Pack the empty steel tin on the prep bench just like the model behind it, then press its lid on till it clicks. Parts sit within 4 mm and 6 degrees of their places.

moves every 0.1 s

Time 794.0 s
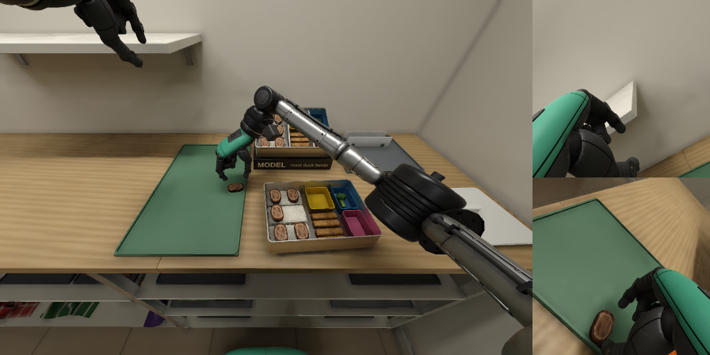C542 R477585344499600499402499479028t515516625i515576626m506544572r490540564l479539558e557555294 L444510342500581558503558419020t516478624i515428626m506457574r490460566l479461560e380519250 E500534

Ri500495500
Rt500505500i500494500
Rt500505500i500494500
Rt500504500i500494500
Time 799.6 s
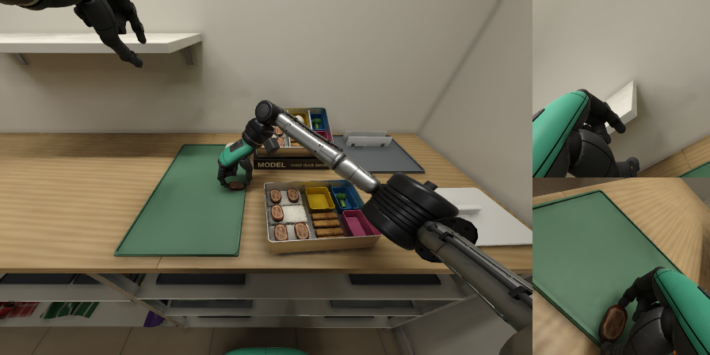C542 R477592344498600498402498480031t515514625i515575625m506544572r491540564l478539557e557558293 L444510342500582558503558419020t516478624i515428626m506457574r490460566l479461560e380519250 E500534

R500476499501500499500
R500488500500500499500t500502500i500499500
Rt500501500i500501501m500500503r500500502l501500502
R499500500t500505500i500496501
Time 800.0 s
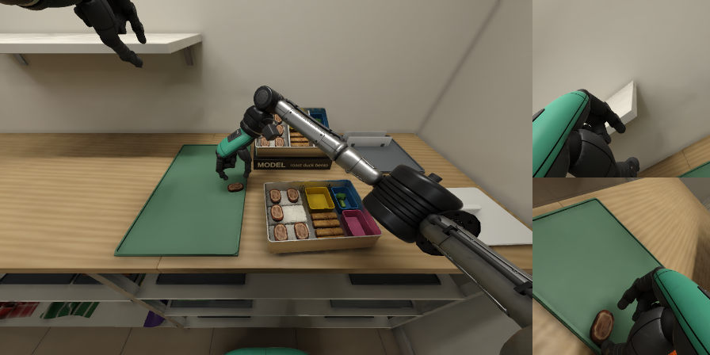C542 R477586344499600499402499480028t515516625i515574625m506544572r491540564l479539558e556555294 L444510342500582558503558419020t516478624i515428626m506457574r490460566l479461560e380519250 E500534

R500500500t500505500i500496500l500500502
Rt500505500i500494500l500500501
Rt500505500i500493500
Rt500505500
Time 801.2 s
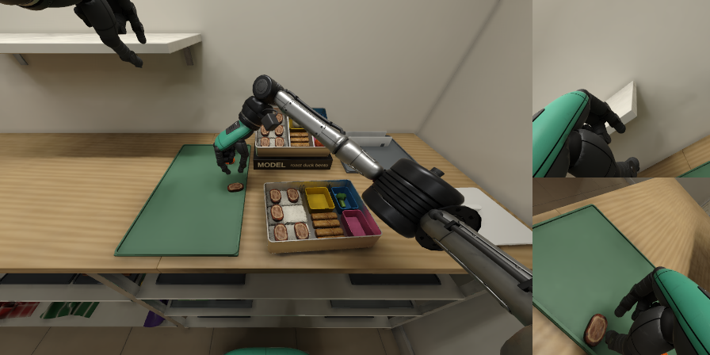C542 R476580344499600499402499479014t515526625i515566625m506544575r491540566l479539560e555552295 L444510342500582558503558419020t516478624i515428626m506457574r490460566l479461560e380519250 E500534

Rt500483500i500520500
Ri500513500
R500500499
hold
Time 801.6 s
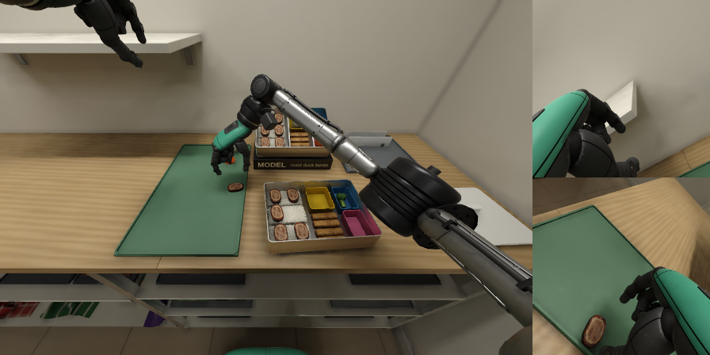C542 R476580344499600499402499478040t515509625i515585626m506544575r491540566l479539560e554552295 L444510342500582558503558419020t516478624i515428626m506457574r490460566l479461560e380519250 E500534

hold
hold
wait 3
R503506500500500501500
R505512500500501502500
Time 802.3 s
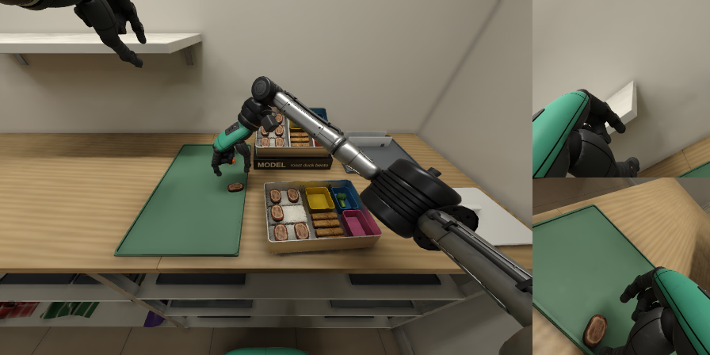C542 R476582344499600499402498478041t515509625i515585626m506544575r491540566l479539560e554553295 L444510342500582558503558419020t516478624i515428626m506457574r490460566l479461560e380519250 E500534

R504519500
R501522500
R500525500
R500523500
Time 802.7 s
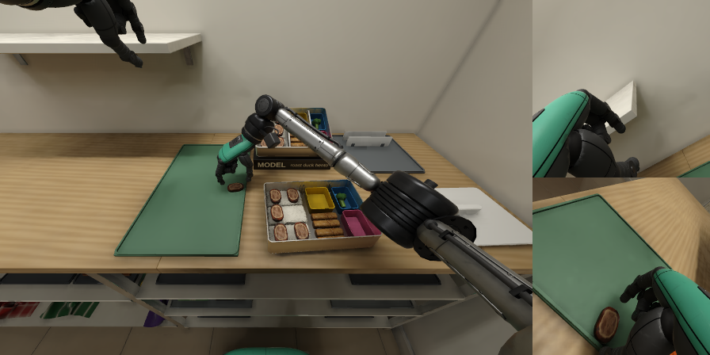C542 R477591344498600498402497479041t515509625i515585626m506544575r491540566l479539560e556558293 L444510342500582558503558419020t516478624i515428626m506457574r490460566l479461560e380519250 E500534

R500518500
R500512500
R500506500
hold
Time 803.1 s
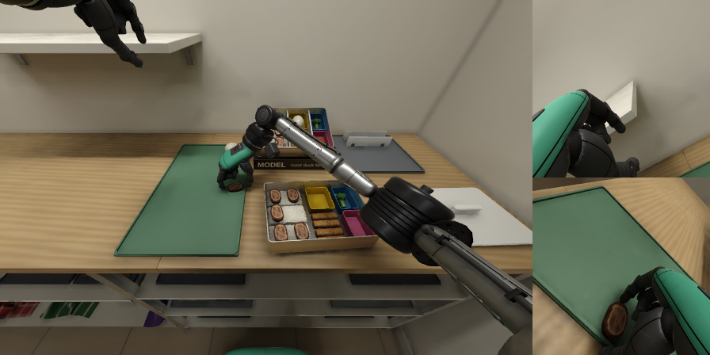C542 R477596345498600499402497479041t515509625i515585626m506544575r491540566l479539560e556560293 L444510342500582558503558419020t516478624i515428626m506457574r490460566l479461560e380519250 E500534

hold
R500500500
R500501500t500504500i500498500
Rt500506500i500495500
hold
Rt500499500
Ri500495500
hold
Rt500499500
Ri500495500
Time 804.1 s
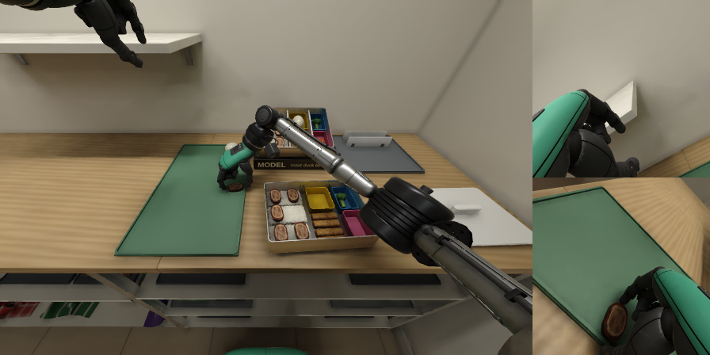C542 R477596345497600499402497479037t515510625i515582626m506544575r491540566l479539560e556560293 L444510343500582558503558419020t516478624i515428626m506457574r490460566l479461560e380519250 E500534

hold
hold
Ri500495500
hold
hold
Ri500495500
hold
Ri501494500
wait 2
Ri500494500
hold
Ri500494500
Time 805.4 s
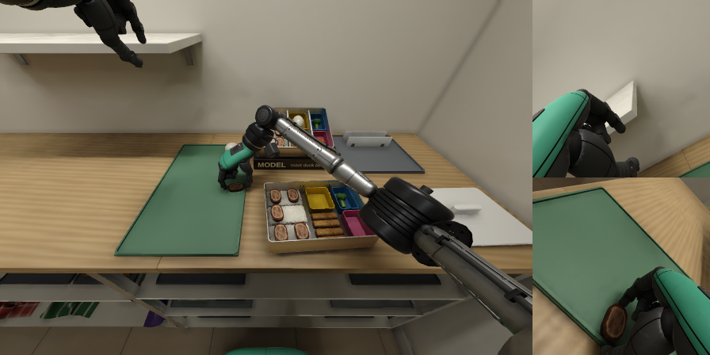C542 R477596345497600499402497479036t515510625i514578626m506544575r491540566l479539560e556560293 L444510342500581558503558419020t516478624i515428626m506457574r490460566l479461560e380519250 E500534

Ri500493500
Ri501492500
Ri501492499
Rt500502500i501494499m500500499l500500499
Rm500500498r499500499
Rr499500498l500500498
Rm500500498
hold
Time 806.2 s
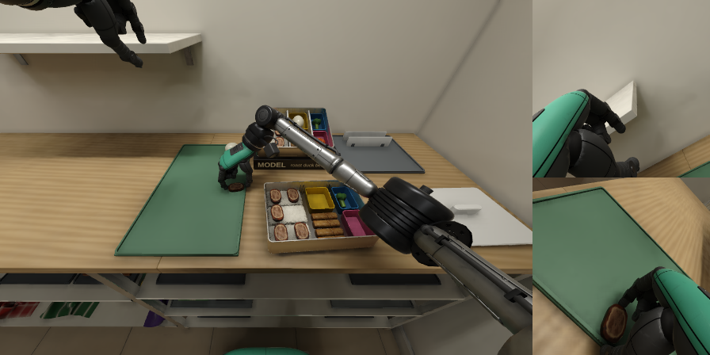C542 R477596345497600499402497479035t515511625i515577626m506544572r490540564l479539558e556560293 L444510342500582558503558419020t516478624i515428626m506457574r490460566l479461560e380519250 E500534

hold
R502496500
R502489500
R501479500501500499500
R500473500501500498500
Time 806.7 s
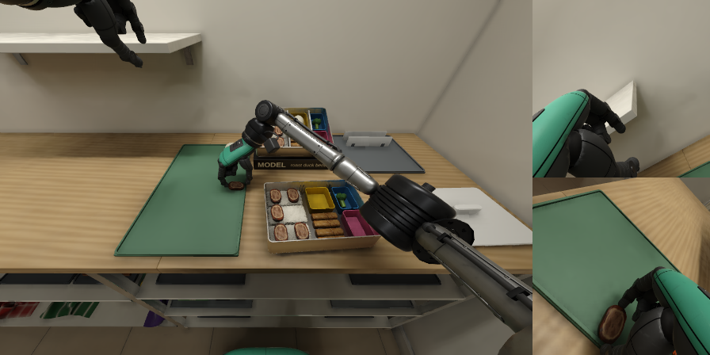C542 R477592344498600499402498479032t515512625i515574626m506544572r490540564l479539558e556559293 L444510342500582558503558419020t516478624i515428626m506457574r490460566l479461560e380519250 E500534

R500476500t500502500i500496500
Ri500497500
R500497500t500501500i500499500m500500503r500500502l500500502
Rt500505500i500495500
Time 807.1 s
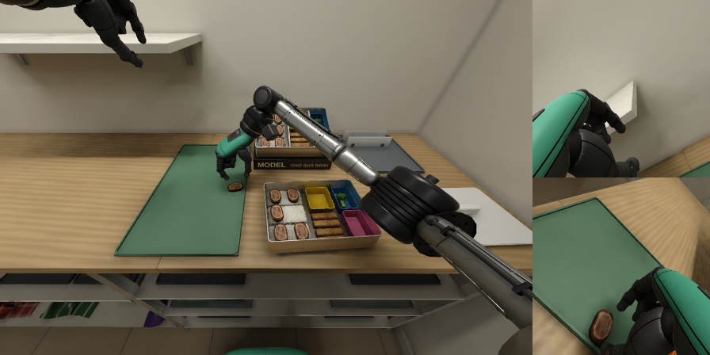C542 R477586345499600499402499479029t515513625i515571626m506544572r490540564l478539558e555556294 L444510342500582558503558419020t516478624i515428626m506457574r490460566l479461560e380519250 E500534

Rt500506500i500495500
Ri500495500
Rt500506500i500494500
Rt500506500i500494500
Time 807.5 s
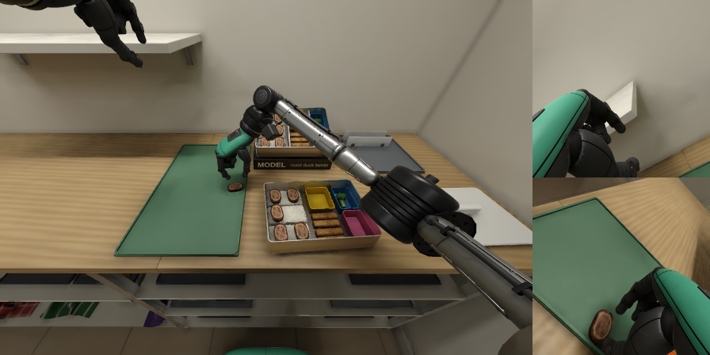C542 R477586345499600499402499479020t515519625i515565626m506544574r490540566l478539559e555556294 L444510342500582558503558419020t516478624i515428626m506457574r490460566l479461560e380519250 E500534

Rt500506500i500494500
R500498500t500506500i501494500
R500494500t500506500i501494500
R500490500t500506500i501494500
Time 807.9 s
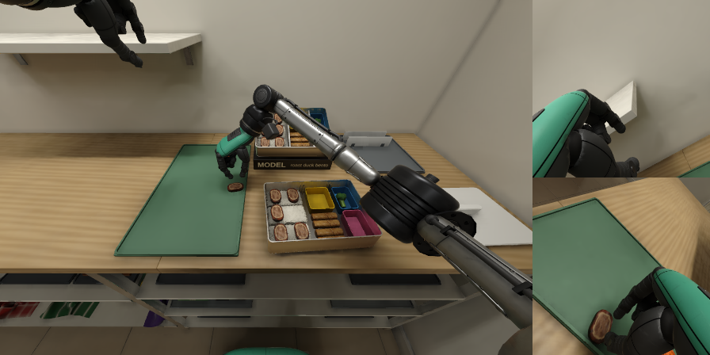C542 R477585345499600499402499479009t515527625i516558626m506544575r490540566l478539559e555555294 L444510342500582558503558419020t516478624i515428626m506457574r490460566l479461560e380519250 E500534

R500486499t500506500i501494500
R499488499500499500500t500499499i499510499
R497493500500498500500t499491500i498519500
R496498500499497500500t499485500i498524500
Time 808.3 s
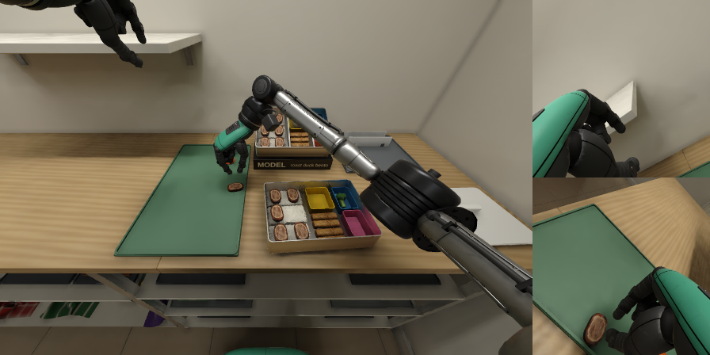C542 R476581345499600499403499478010t515528624i516562626m506544575r490540566l478539559e554553295 L444510342500582558503558419020t516478624i515428626m506457574r490460566l479461560e380519250 E500534

Rt500482500i499521500
Rt500485499i500514499
R501500500i500508499
Rt500496500
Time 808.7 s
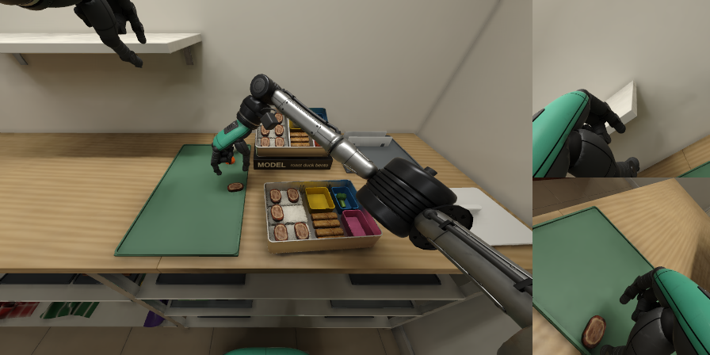C542 R476580345499600499403499476039t515510624i515584625m506544575r490540566l478539559e553552295 L444510342500582558503558419020t516478624i515428626m506457574r490460566l479461560e380519250 E500534

hold
R500501500
R502506500500501501500
R504512500500502501500
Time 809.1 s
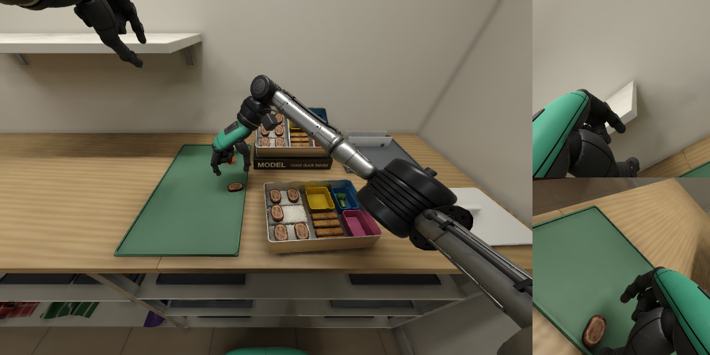C542 R476581345499600499403499476041t515508624i515585625m506544575r490540566l478539559e553553295 L444510342500582558503558419020t516478624i515428626m506457574r490460566l479461560e380519250 E500534

R504519500
R502522500
R500525500
R500523500
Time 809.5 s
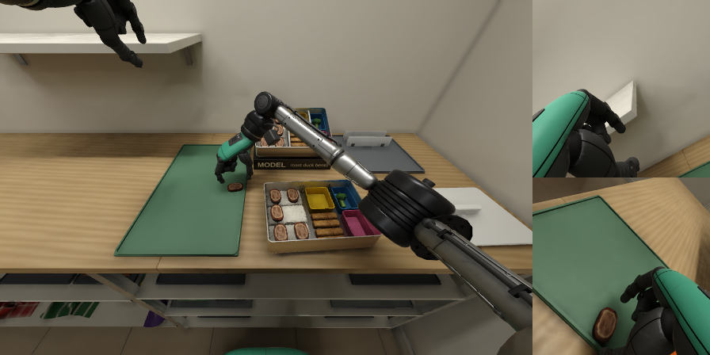C542 R477590345498600499403498478041t515508624i515585625m506544575r490540566l478539559e555558293 L444510342500582558503558419020t516478624i515428626m506457574r490460566l479461560e380519250 E500534

R500519499
R500513500
R500507500
hold
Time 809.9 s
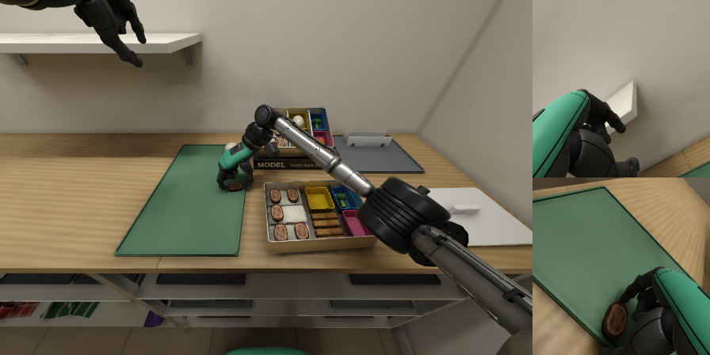C542 R477596345498600499403498478041t515508624i515585625m506544575r490540566l478539559e554560293 L444510342500582558503558419020t516478624i515428626m506457574r490460566l479461560e380519250 E500534

hold
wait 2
R500500500t500503500i500497500
Rt500505500i500494500
Rt500505500
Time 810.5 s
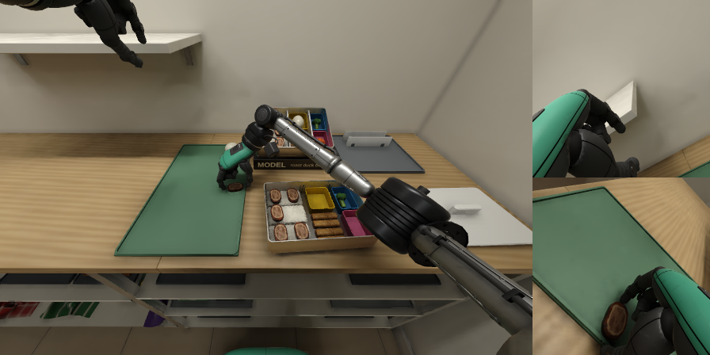C542 R477596345498600499403498478037t515511624i515583625m506544575r490540566l478539559e554560293 L444510342500582558503558419020t516478624i515428626m506457574r490460566l479461560e380519250 E500534

Rt500504500
Rt500499500i500495500
Ri500495500
hold
Ri500495500
hold
Ri501495500
Ri501495500
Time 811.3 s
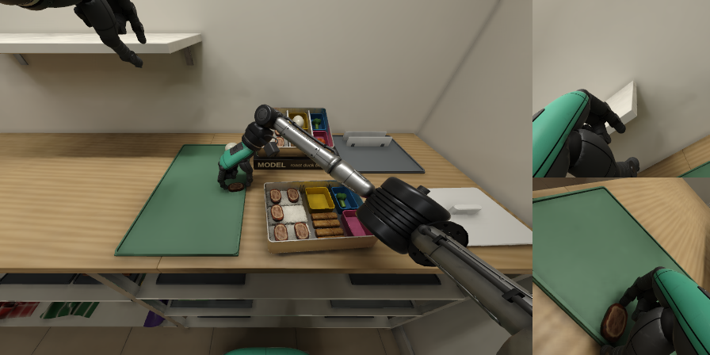C542 R477596345498600499403498478036t515511624i514579625m506544575r490540566l478539559e554560293 L444510342500582558503558419020t516478624i515428626m506457574r490460566l479461560e380519250 E500534

Ri501495500
hold
Rt500501500i500499500
Rt500502500i500498500m500500499r500500499l501500499
Ri501497500m500500498
Rm500500497r500500498l501500498
Rt501502500
Rt500502500
R501500499r500501499
R501495499
